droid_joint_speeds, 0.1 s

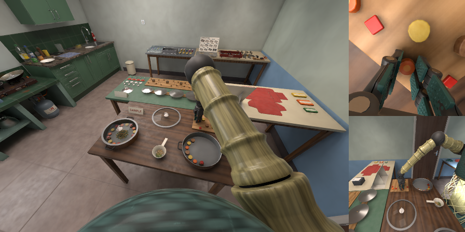R joints 108 -13 -21 76 39 -40 52, 870 -250 39, -1 -1 -100, -98 -21 1, 25. Torso joints 749. Camera 133 -4 802, 72 -3 -69, -4 -100 0

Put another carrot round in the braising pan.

[0.24, -0.05, 0.01, 0.16, -0.03, -0.08, 0.01, 0.80, 0.002]
